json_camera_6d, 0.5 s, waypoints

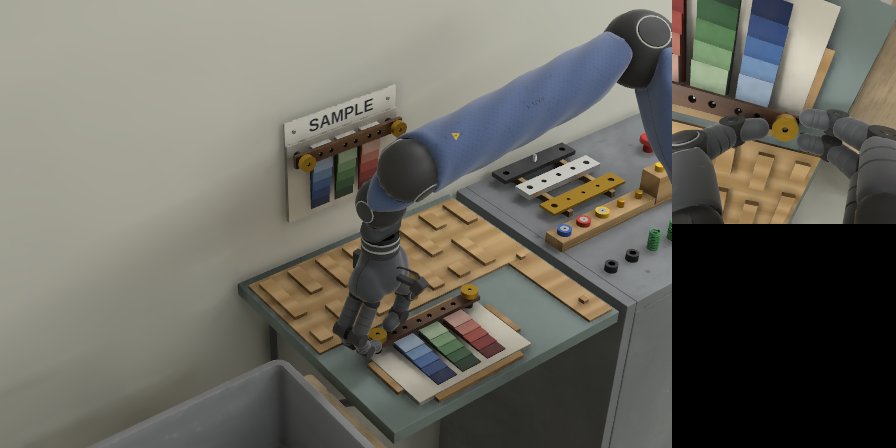R 68 184 1808, 1 82 57, -66 44 -61, 31, tips 0 -28 158, 15 26 160, -15 26 160. Base. Camera 1225, 0 -82 -57
{"arm": {"position": [0.068, 0.184, 1.808], "rotation": [0.753, 0.375, -0.541, -0.658, 0.435, -0.614], "gripper": 0.031, "thumb": [0.000, -0.028, 0.158], "index": [0.015, 0.026, 0.160], "middle": [-0.015, 0.026, 0.160]}, "base": [0.000, 0.000, 0.000]}

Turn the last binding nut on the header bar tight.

{"arm": {"position": [0.067, 0.183, 1.809], "rotation": [0.966, -0.154, 0.209, 0.259, 0.553, -0.792], "gripper": 0.032, "thumb": [0.000, -0.028, 0.158], "index": [0.015, 0.026, 0.160], "middle": [-0.015, 0.026, 0.160]}, "base": [0.000, 0.000, 0.000]}
